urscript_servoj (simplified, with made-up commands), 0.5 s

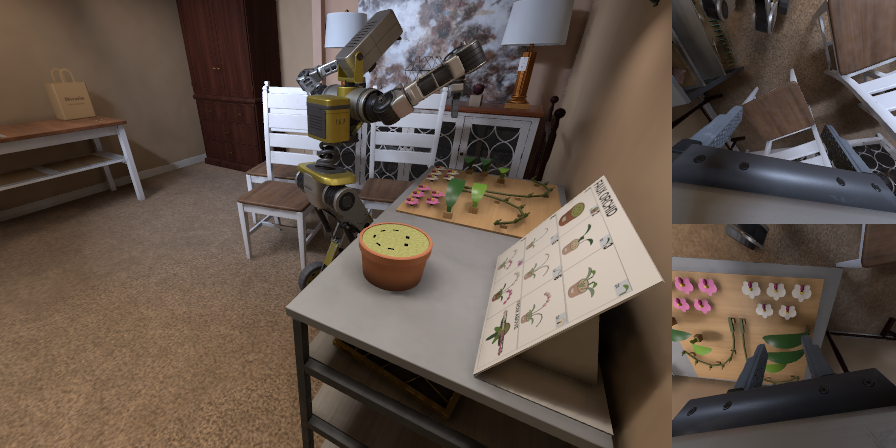R joints 137 41 -124 99 -62 93 -85, 425 -238 1035, -1 -15 -99, 74 66 -11, 48. L joints 126 75 -90 130 -66 106 -122, 302 280 1046, 14 0 -99, 0 100 0, 110. Torso joints 331. Base. Camera -801 -1104 1244, 51 73 -46, 82 -57 0
right: servoj([2.3959, 0.7183, -2.1618, 1.7356, -1.0804, 1.6188, -1.4895])
right: rq_move(144)
left: servoj([2.2068, 1.3060, -1.5633, 2.2644, -1.1458, 1.8534, -2.1207])
left: rq_move(0)
set_torso([0.331])
set_base([0.000, 0.000, 0.0000])

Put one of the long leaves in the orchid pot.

right: servoj([2.3077, 0.6852, -2.2101, 1.6195, -1.1441, 1.5883, -1.1986])
left: servoj([2.2090, 1.3045, -1.5618, 2.2611, -1.1430, 1.8563, -2.1212])
set_torso([0.330])
set_base([0.000, 0.000, -0.0003])
